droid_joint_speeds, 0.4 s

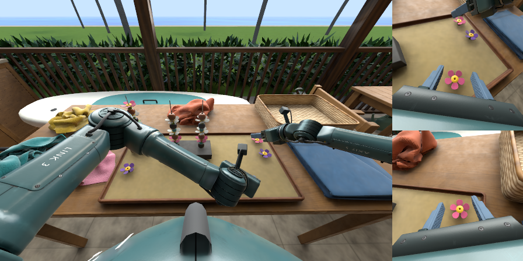R joints 83 68 -103 103 -122 28 33, 566 -302 63, 68 26 -68, 35 -94 0, 64. L joints 83 -1 -107 112 -152 72 90, 362 -166 65, 56 -47 -68, -64 -77 0, 65. Torso joints 347. Base. Head 0 41. Camera 113 0 483, 75 0 -66, 0 -100 0

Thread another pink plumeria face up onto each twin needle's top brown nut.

[-0.20, -0.06, 0.02, -0.09, -0.30, -0.13, 0.22, 0.47, -0.11, -0.02, -0.15, -0.09, -0.17, -0.08, 0.09, 0.47, 0.002, 0.000, 0.000, 0.000, 0.00, 0.00]
